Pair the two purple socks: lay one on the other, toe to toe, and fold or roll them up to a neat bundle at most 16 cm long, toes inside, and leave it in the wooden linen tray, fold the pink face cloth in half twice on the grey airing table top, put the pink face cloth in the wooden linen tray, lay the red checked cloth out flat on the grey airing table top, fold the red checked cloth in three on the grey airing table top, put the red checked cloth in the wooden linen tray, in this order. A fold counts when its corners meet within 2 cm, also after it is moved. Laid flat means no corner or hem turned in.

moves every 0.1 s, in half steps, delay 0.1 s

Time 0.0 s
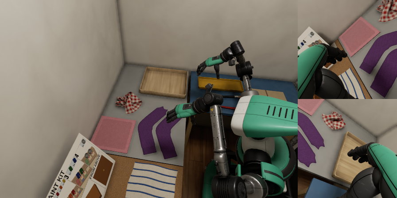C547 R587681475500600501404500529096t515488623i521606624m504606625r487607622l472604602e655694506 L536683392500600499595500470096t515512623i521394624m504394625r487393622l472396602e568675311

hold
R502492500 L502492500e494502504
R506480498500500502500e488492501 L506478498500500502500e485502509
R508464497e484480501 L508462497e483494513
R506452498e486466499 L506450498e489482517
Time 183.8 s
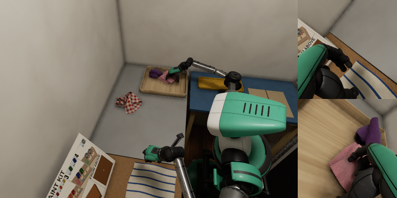C547 R543755549497600501405497530057t515497625i515594626m506543574r490540566l479539559e642715503 L503727364500600500585500448040t514481625i523426625m506426625r490460566l479461560e549694271

R494502502i501503499
R494502502
R492502503i500503500
R492502503500500496500
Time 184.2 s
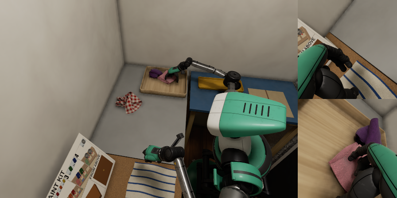C547 R542755549497600501405497530058t515497625i515596625m506543574r490540566l479539559e641715504 L503727364500600500585500448040t514481625i523426625m506426625r490460566l479461560e549694271

R492502503i500502500
R494504502
hold
hold
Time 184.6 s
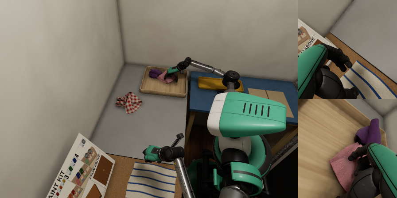C547 R541755550498600501405498530058t515497625i515597625m506543574r490540566l479539559e639714504 L503727364500600500585500448040t514481625i523426625m506426625r490460566l479461560e549694271

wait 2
R498488500
R498474500
R498460498
R500448494i500499500
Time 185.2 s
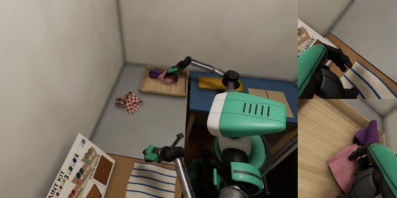C547 R541753550498600501405498530059t515497625i515598625m506543574r490540566l479539559e639714505 L503727364500600500585500448040t514481625i523426625m506426625r490460566l479461560e549694271

R501446488
R501448486
R501456486
R499464488
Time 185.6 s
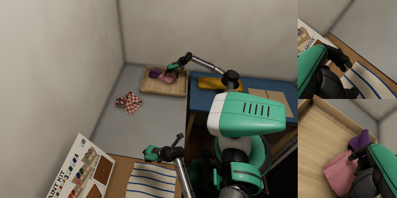C547 R541742548498600501405498530058t515497625i515597625m506543574r490540566l479539559e638713505 L503727364500600500585500448040t514481625i523426625m506426625r490460566l479461560e549694271

R499478492
hold
hold
hold
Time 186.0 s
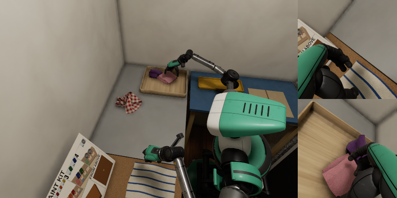C547 R541737546499600501405498530058t515497625i515597625m506543574r490540566l479539559e638713505 L503727364500600500585500448040t514481625i523426625m506426625r490460566l479461560e549694271

R486508503498502496500
R472514506495506490500
R464518507495508488500
R465516509495508488500
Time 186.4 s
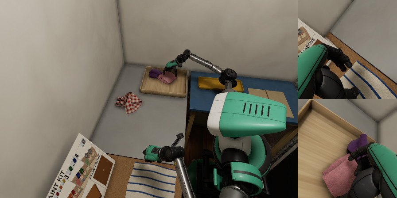C547 R537739547503600498405504532058t515497625i515597625m506543574r490540566l479539559e634711506 L503727364500600500585500448040t514481625i523426625m506426625r490460566l479461560e549694271

R467516508497508488500
R466516506497508488500
R464516507495508488500
R467516508495508488500
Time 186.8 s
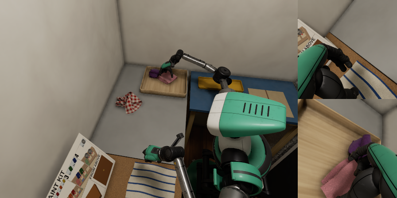C547 R530742548512599494408513538058t515497625i515597625m506543574r490540566l479539559e623709508 L503727364500600500585500448040t514481625i523426625m506426625r490460566l479461560e549694271

R470516508497506490500
R476512506497504492500
R488506503
hold
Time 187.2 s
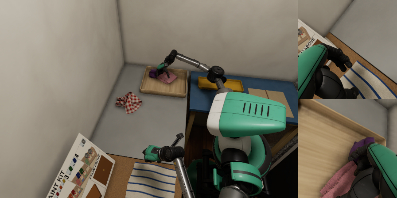C547 R524745550519598491411521541058t515497625i515597625m506543574r490540566l479539559e612708509 L503727364500600500585500448040t514481625i523426625m506426625r490460566l479461560e549694271

hold
hold
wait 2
R500498498
hold
